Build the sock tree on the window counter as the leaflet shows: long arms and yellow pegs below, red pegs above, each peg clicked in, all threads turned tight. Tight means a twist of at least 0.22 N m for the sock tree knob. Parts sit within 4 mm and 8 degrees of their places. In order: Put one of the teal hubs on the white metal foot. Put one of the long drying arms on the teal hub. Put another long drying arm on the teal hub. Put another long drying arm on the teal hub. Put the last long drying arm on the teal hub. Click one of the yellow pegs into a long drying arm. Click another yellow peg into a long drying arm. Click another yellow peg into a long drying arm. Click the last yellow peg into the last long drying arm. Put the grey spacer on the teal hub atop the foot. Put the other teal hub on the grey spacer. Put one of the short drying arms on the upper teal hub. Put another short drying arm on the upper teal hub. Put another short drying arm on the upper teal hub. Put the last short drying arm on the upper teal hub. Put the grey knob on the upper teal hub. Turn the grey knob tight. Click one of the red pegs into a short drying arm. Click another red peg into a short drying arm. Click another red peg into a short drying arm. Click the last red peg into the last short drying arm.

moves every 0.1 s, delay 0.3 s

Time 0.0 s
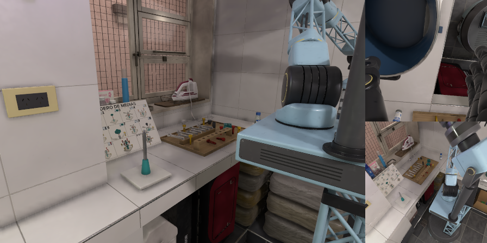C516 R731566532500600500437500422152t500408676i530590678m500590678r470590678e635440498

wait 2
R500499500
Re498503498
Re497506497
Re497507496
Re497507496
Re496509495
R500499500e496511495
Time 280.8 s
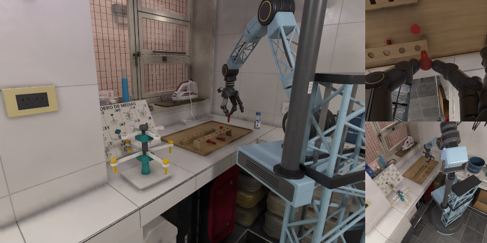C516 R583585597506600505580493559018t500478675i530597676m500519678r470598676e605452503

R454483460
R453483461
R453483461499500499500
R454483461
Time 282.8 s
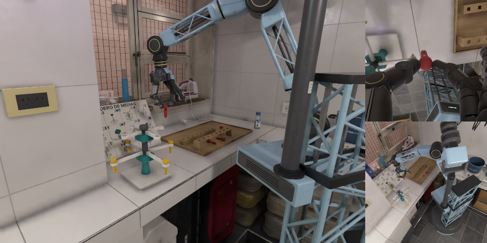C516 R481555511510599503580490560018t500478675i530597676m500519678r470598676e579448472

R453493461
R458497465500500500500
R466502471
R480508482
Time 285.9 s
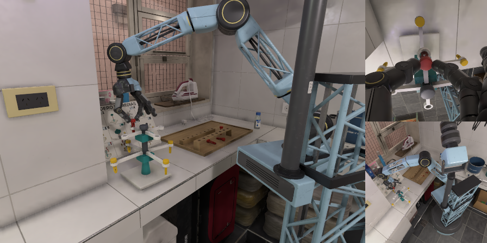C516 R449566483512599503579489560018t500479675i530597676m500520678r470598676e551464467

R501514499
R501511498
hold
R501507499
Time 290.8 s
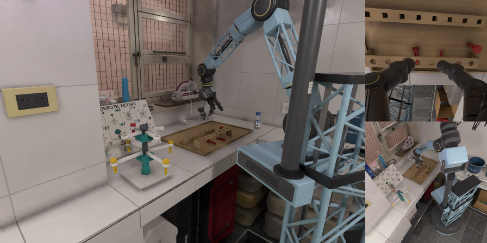C516 R547586578506600504567493574037t500469676i530622659m500529678r470623659e596451496

R538520536501498500500
R529520529501499500500
R516518516501499500500
R507515506
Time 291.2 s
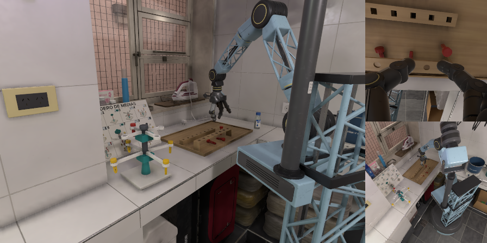C516 R566594596504600504564494577037t500469676i530622659m500529678r470623659e600456508

R501509500
hold
hold
hold
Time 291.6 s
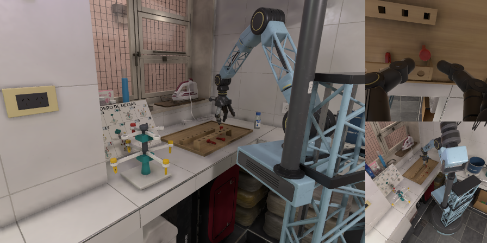C516 R574602605504600505562494578037t500469676i530622659m500529678r470623659e602460516

hold
hold
hold
R499500499
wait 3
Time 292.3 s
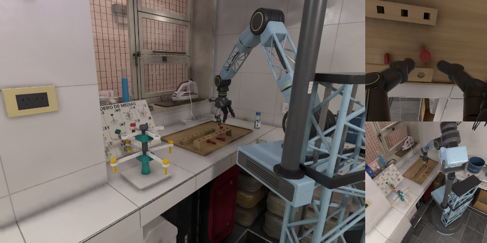C516 R574603605504600505562493578037t500469676i530622659m500529678r470623659e601461516

R501504501
R501508502
R500513502
R500514501t500502500i500502498m500499500r500502498
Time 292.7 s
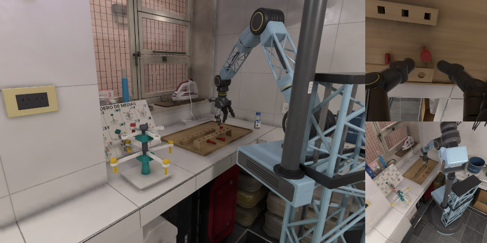C516 R574603604504600505562493578037t500469676i530622659m500529678r470623659e601460516

R500512500t500505500m500495500
R500509500t500509500m500492500
Rt500507500m500489500r500502498
R500502500t500505500m500495500
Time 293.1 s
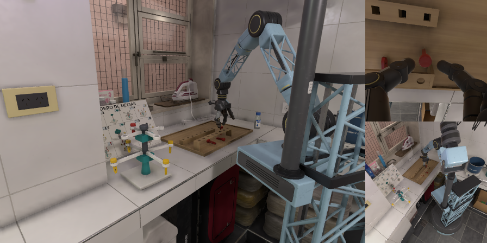C516 R574608605504600505562493578036t500469676i530622659m500529678r470623659e600463519

Rt500505500m500495500
Rt500507498i500502498m500491497r500501499
Rt500513495i500498501m500480492r500498502
R500499500t500517492i500494504m500472487r500494505
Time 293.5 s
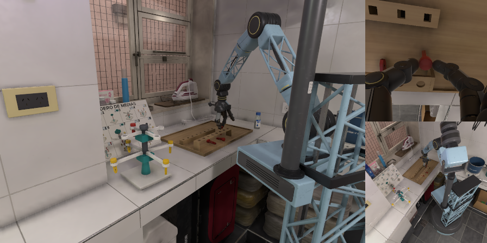C516 R574610605504600505562493578022t500476676i530621660m500521678r470622660e600464520

R500493500t500516493i500493506m500475488r500492506e505497498
R500485500t500516494i500495504m500474489r500492506
R501473500t500517494i500497502m500472488r500494504
R500466500t500517493i500497502m500471487r500498501
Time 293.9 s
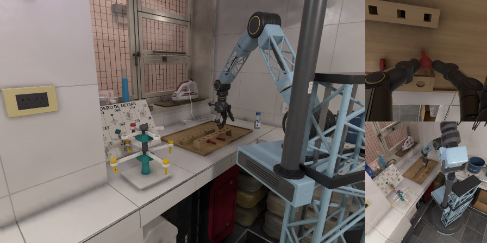C516 R574610605504600505562493578018t500479675i530614666m500520678r470618663e600464520

R500469500
R500479500i500497502r500502499
R500490500
hold
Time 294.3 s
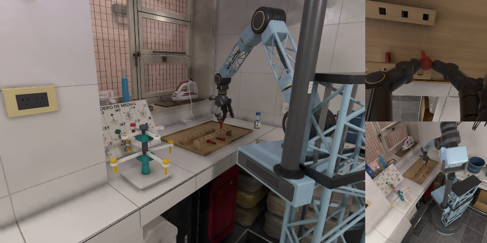C516 R574598605504600506562493578018t500479675i530609669m500520678r470605672e603460516

hold
hold
R499494498
R497488494
R489484481
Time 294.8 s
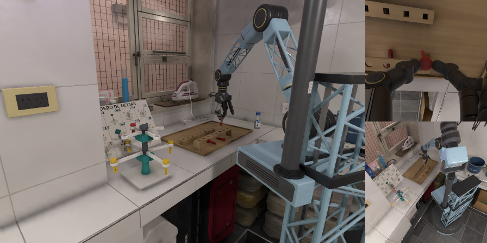C516 R574594605504600505562493578018t500479675i530607671m500520678r470607671e603458513

R481484468
R474482456501499500500
R470481450
R469480448501499500500
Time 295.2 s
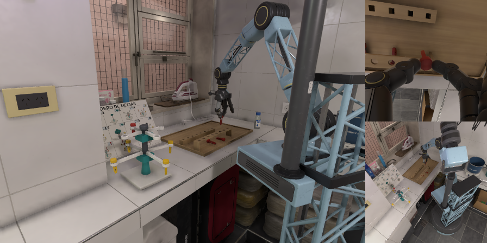C516 R572590601504600505563493578018t500479675i530607671m500520678r470607671e604455509

R469481448
R469481448500499500500
R468480448500499500500
R468481447500498500500
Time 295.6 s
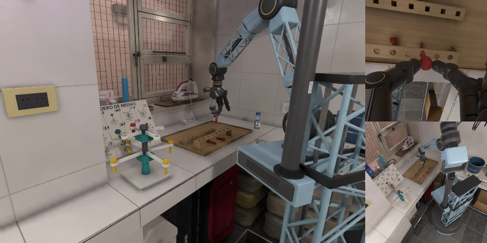C516 R560582581504600508562491578018t500479675i530607671m500520678r470607671e603447493

R469481447
R468482448500499500500
R468483448500499500500
R468484447500499500500
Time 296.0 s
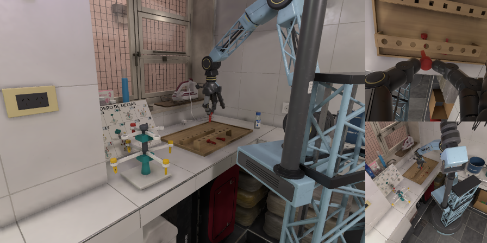C516 R546574559504599509560490579017t500479675i530607671m500520678r470607671e605442477

R468484447500499500500
R468486447
R467487447500499500500
R467487447500498500500
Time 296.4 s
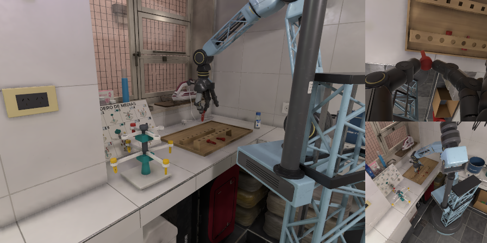C516 R533567536504599511559489580017t500479675i530607671m500520678r470607671e608439466

R468487446500498500500
R468489446500499500500t500516494m500472487
R467490446500499500500
R466491447
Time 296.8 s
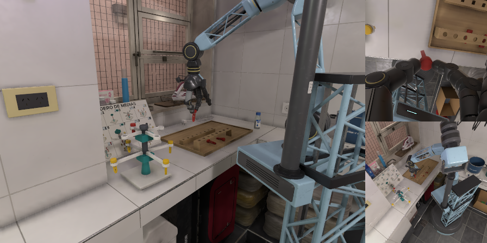C516 R519561513504599512558488581017t500479675i530607671m500520678r470607671e608438459

R467491446500499500500
R468491446500499500500
R468491446501498501500
R468492446
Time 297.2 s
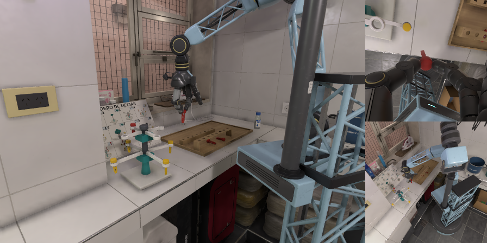C516 R505556490504599513557487581018t500479675i530607671m500520678r470607671e604439457

R468493447500499500500
R471496452500499500500
R477501461
R487507476
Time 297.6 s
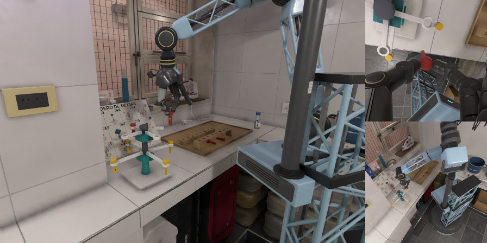C516 R491552466504599515555485582018t500479675i530607671m500520678r470607671e596441456

R495511491
R499508499
hold
hold
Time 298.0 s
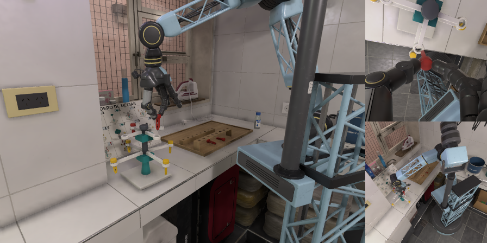C516 R481552450504599516554484582018t500479675i530607671m500520678r470607671e585444456

hold
hold
hold
hold
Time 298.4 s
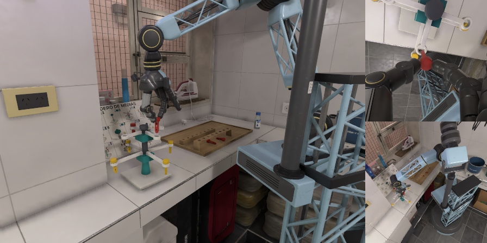C516 R481554449504599515555485582018t500479675i530607671m500520678r470607671e585444456

R501500501
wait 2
R500500500
hold
R500502499
R500505499
R500508499501500499500
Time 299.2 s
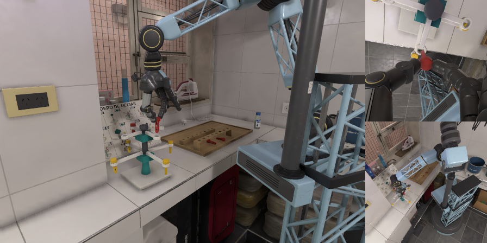C516 R481554450504599515554485583018t500479675i530607671m500520678r470607671e585444456

R501509499
R500510499
R500509500
R500510500
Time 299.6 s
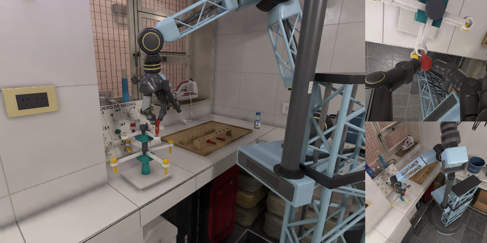C516 R481557449505599516554484582018t500479675i530607671m500520678r470607671e583445456

R500511500
R501512500500500501500e496502504
R501512500
R501512500
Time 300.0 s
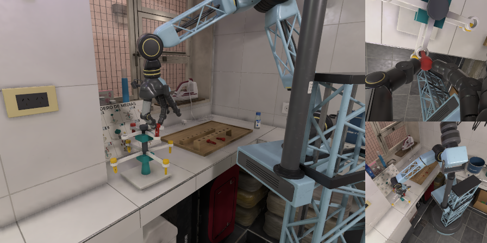C516 R481561449505599516554484582018t500479675i530607671m500520678r470607671e581445456

R499512500m500471486
R500512501501500500500
R500514502
R500513501
